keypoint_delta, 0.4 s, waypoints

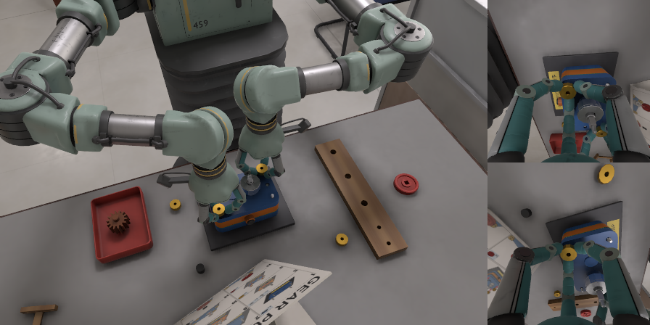R -82 668 373, 1 100 -1, 47 0 88, 20, tips 0 -19 145, 16 8 146, -16 8 145. L 10 669 473, 0 100 0, 70 0 -72, 20, tips 0 18 145, 16 -9 145, -16 -8 145. Base. Camera 763, -4 80 59, 100 5 0

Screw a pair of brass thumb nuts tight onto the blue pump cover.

R500499500493501525504500477t500501500i498499500m502500500 L500499500475501502525501498t500500500i499501500m501500500 B500500500
